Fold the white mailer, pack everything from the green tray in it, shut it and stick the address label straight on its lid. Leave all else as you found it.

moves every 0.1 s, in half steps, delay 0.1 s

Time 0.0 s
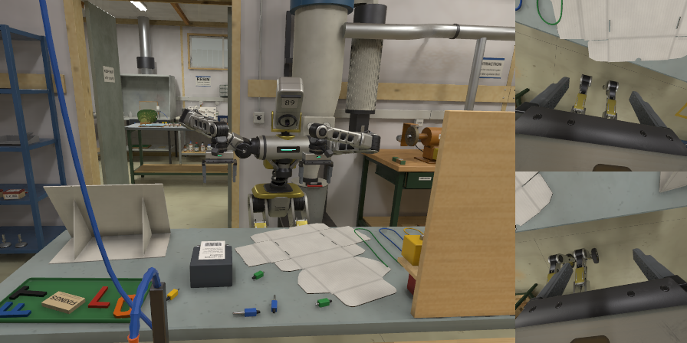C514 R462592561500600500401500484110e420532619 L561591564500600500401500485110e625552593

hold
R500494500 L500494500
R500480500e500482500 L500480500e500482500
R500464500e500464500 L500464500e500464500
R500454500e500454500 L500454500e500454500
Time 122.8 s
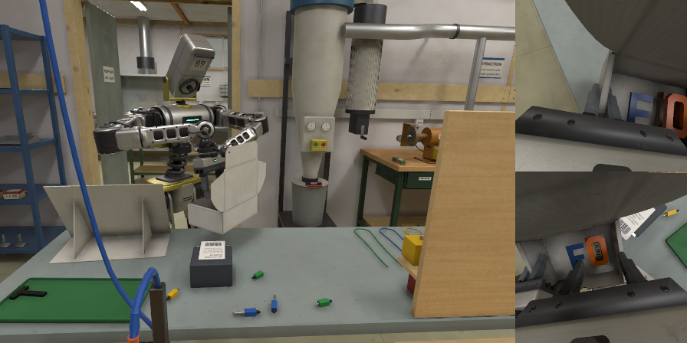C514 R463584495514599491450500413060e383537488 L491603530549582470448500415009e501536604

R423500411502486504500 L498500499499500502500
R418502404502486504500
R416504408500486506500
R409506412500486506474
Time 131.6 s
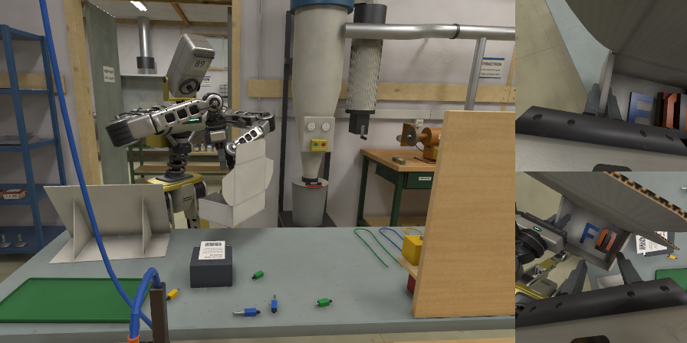C514 R472561512516598510518507402054e398531489 L499603542549582469446500416009e510534616

R535436533504442483500 L526498540499500502500
R535436533506444484500 L526500540
R537438531504444485500 L528500542499502502500
R541440529504446483500 L529500540
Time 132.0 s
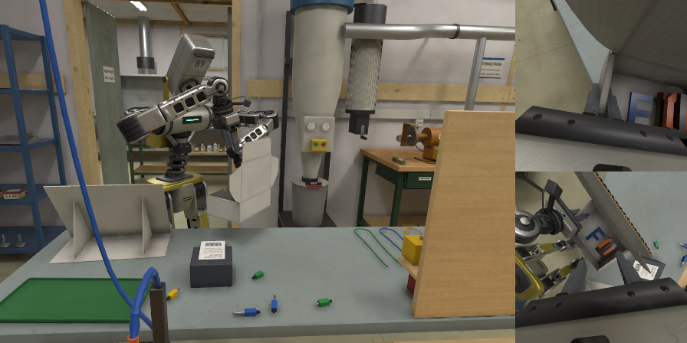C514 R481545520521595523562505422054e409526492 L506603552548582469446500416009e516532628

R548452530506456484500 L527500539e515486544
R562464529509470487500 L527498539500502500500e510490540
R591480522512484486500 L527498539e512492547
R616490515514494486500 L526500540
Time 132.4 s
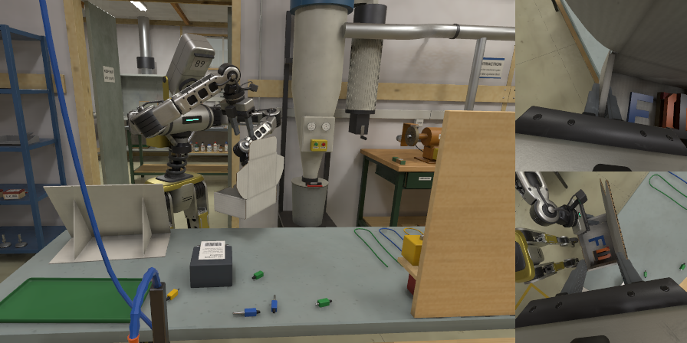C514 R493536526523591535582501443054e422523499 L512603561548582468444500417009e519530637

R617496507516500487500 L523500535
R605498506516502487500 L519500530
R595498502515504489500 L516498524499502502500
R560500501509502492500 L510498516
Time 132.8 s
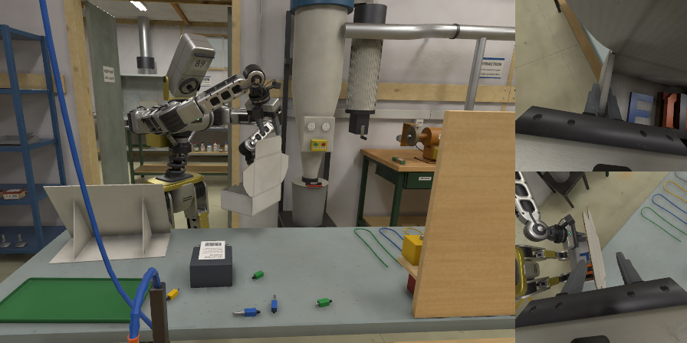C514 R514535528529585544583500445054e434521508 L516603567548582468444500417009e520530644

R523500501
hold
hold
hold
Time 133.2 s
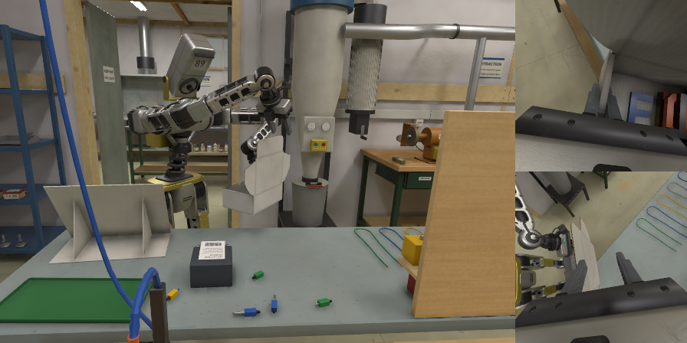C514 R522534528532582548583500444054e439519514 L517603569547582468443500418009e520529647

hold
hold
L498502499
hold
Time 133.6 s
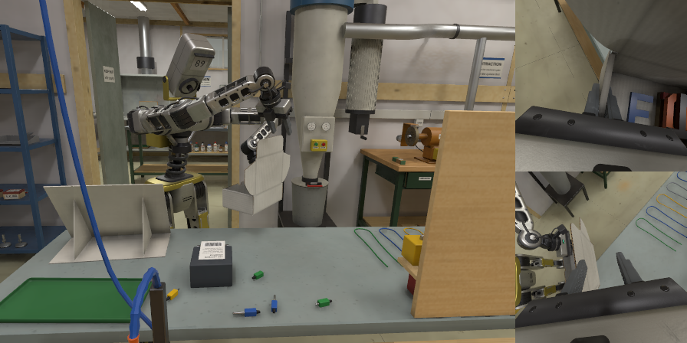C514 R522535528532582548583500444054e439519514 L517603570547582468443500418009e520529647

L500500500
hold
hold
B501500502
B502500509
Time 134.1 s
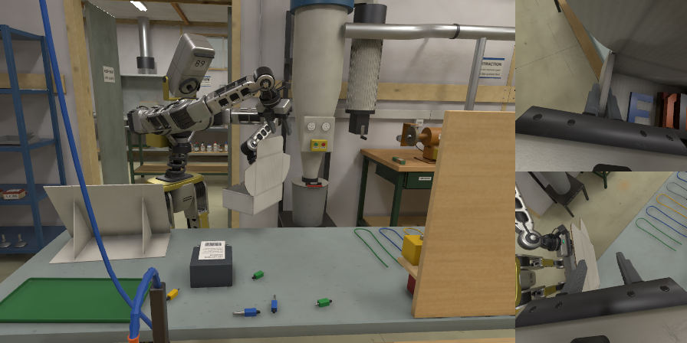C514 R522535528532582548583500444054e439519514 L517603569547582468443500418009e520530647

B504500518
B506500529
R503498503 L502496501 B509500539
B511501548
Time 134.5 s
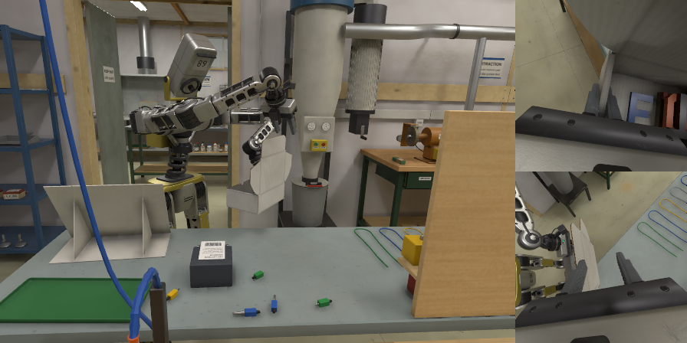C514 R529535535529582550586500449054e450519516 L522603576549582471449500414009e519529655

B513501556
B515501563
L499500502 B516501569
R502500501 B517501574
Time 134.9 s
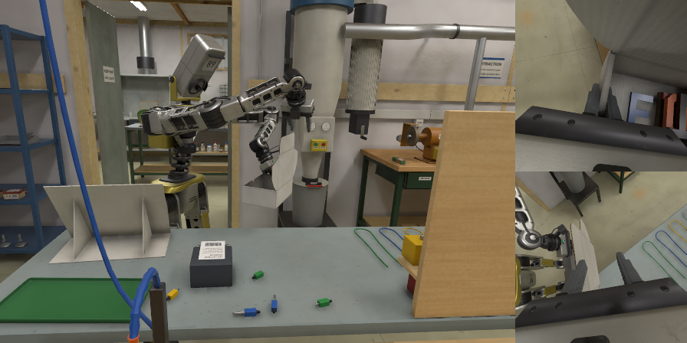C514 R546534556520582554594500465054e473518524 L532603594554582480465500406009e515529673

B518501577
B518501579
B518501580
L500498500 B518501580
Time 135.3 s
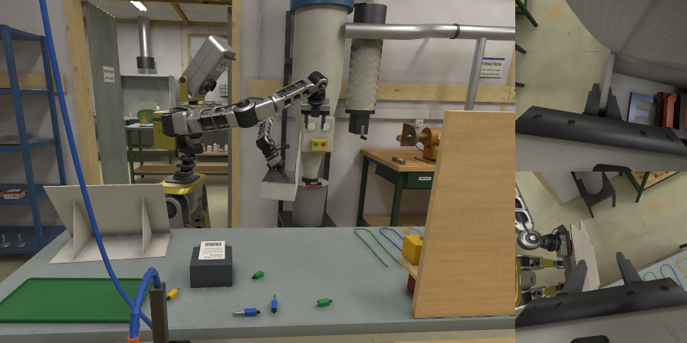C514 R563534587507582557599500488054e499518539 L540603621557582493488500401009e505529694

B518502577
B517502574
B516501569
B515500563
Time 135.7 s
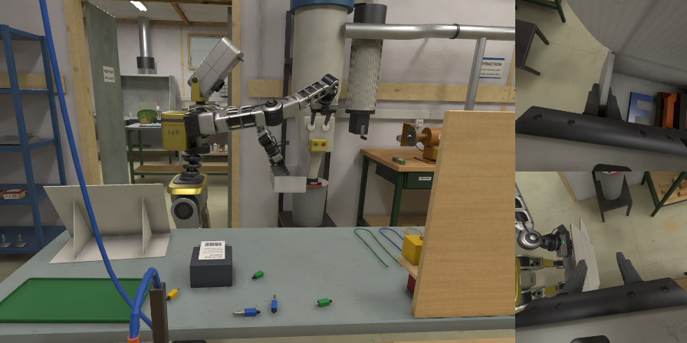C514 R572534621493582557599500511054e520518559 L542603649557582506511500401009e492529711

B513500556
R500500497 B511501548
B509501539
B507500529
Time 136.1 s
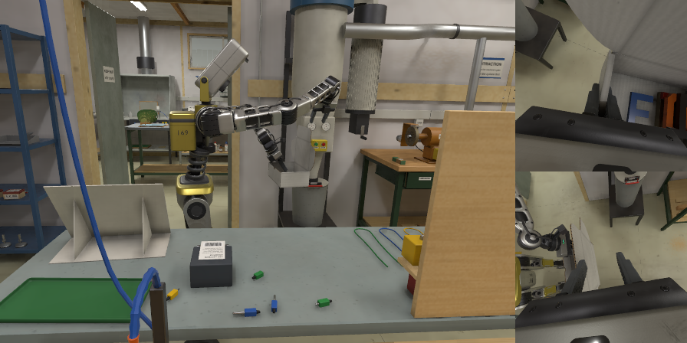C514 R574534643485582555597500526054e530518571 L540603666555582514525500403009e483529719

R500500497 L500498497 B504500519
R501500496 L501498496
R500502497 L501502496 B504500498
L500502497 B513500488
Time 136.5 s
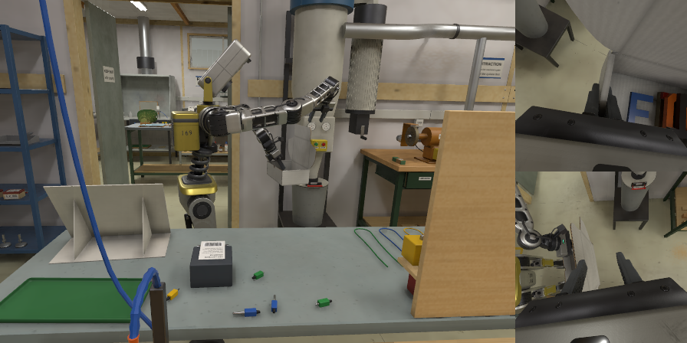C514 R574534652482582554595500531054e535519577 L538603673555582518531500405009e479530722

R504502498 B525499478
R507500498 L506498500 B535499468
B544498460
R501500498500502500500 B552498453
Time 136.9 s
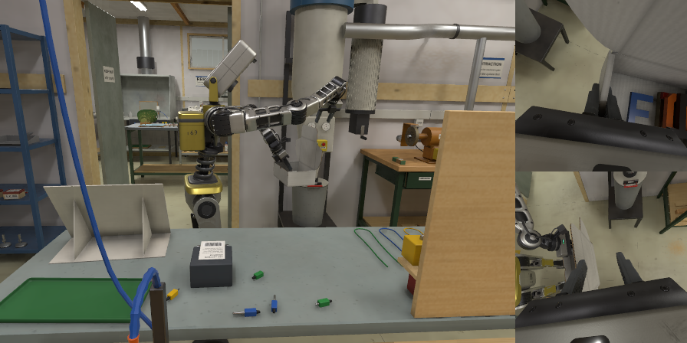C514 R588534644486582556597500524054e545519572 L554603668556582513524500403009e502529721

B559497447
B563497442
B566496439
R500498497 B567496438
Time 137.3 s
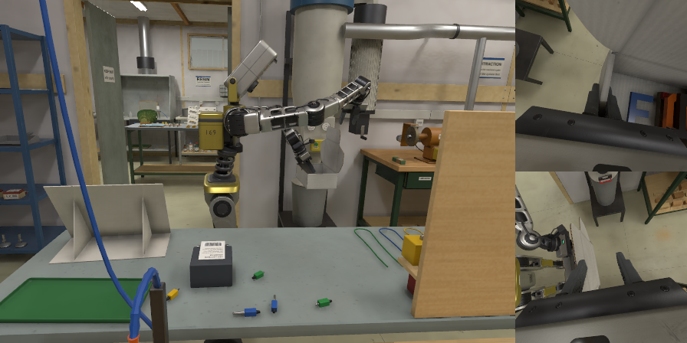C514 R612534627495582557600500509054e558519563 L582603656557582506510500400009e535529717

B566496439
L500500497 B563497442
B558497446
L497498500 B552497451
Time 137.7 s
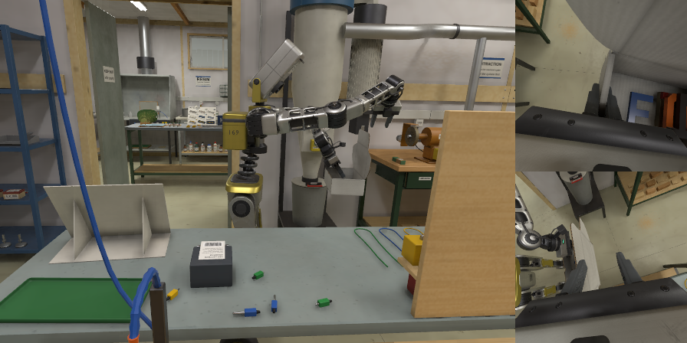C514 R643534597506582557599500489054e578519544 L620603631557582494489500401009e590530698

L497498500498500499500 B545498458
B536499467
R497500503 B526500476
R496498505 L497496503 B516500485
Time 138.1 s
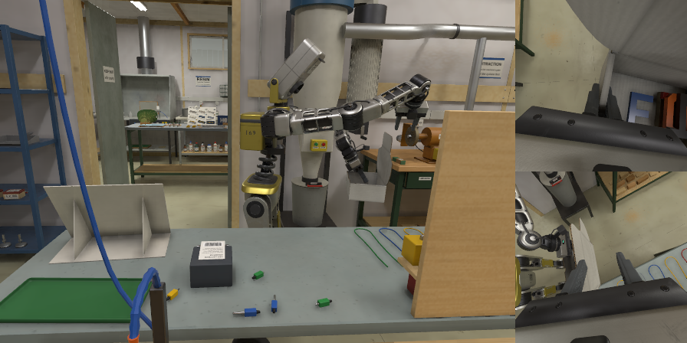C514 R658535577513582556597500477054e586519533 L639603613556582488478500402009e614530686

R496500505 L497498503 B506500493
B499500493
B497500486
B496500475
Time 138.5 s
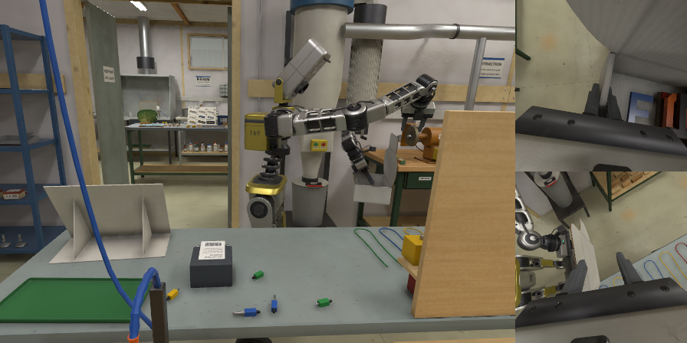C514 R659535573514582556597500475054e586519531 L641603610556582486475500403009e617530684

R501498496 L500498497 B496500465
B495500455
L498496499 B494501447
R498500499 B492501440
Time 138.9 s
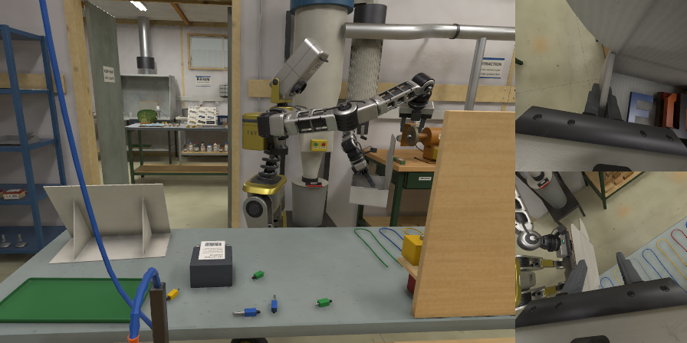C514 R651534557521582553593500464054e571519524 L637603596554582479464500407009e623530670

R498500499 L498498499 B491501434
B491500429
B490500425
L498498499 B490501422
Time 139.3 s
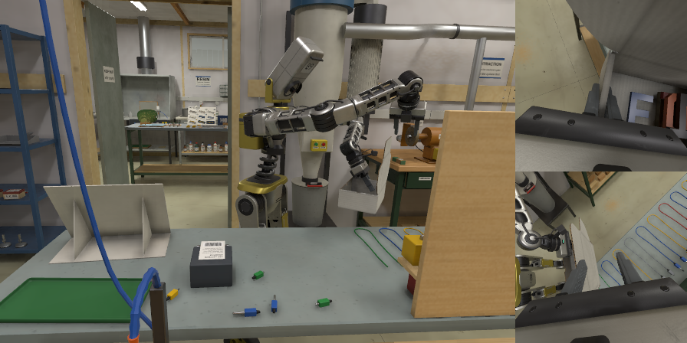C514 R633534533532582548584500445054e547519516 L627603574548582469446500416009e629530648

L498498499 B489501420
B489501419
R498500499 B490501420
B490501422
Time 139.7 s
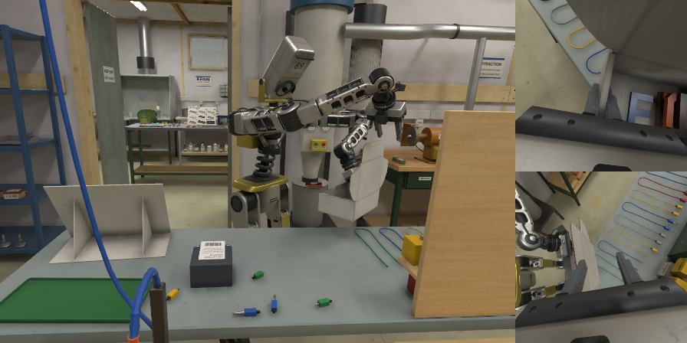C514 R609534512541582540570500429054e525519513 L612603553541582459429500429009e630530629

B490500425
B491500429
B492501435
R502500501 B492501441
